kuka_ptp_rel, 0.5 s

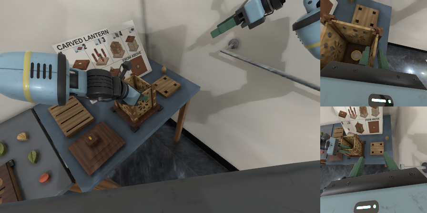R joints 93 46 -37 91 -93 85 -13, 605 -255 364, 45 55 -70, 76 -64 -1, 55. L joints 125 27 -121 105 -119 27 49, 549 17 142, 42 -52 -74, -77 -63 0, 24. Torso joints 445. Base. Head -7 52. Camera 166 -9 551, 61 -7 -79, -12 -99 0

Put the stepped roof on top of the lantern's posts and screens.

R: PTP_REL {A1 -0.36, A2 0.04, A3 -0.06, A4 0.00, A5 -0.03, A6 -0.19, A7 -0.11}
L: PTP_REL {A1 5.25, A2 2.37, A3 -0.38, A4 3.79, A5 5.07, A6 0.49, A7 -2.07}
SET_torso({t1 1.4})
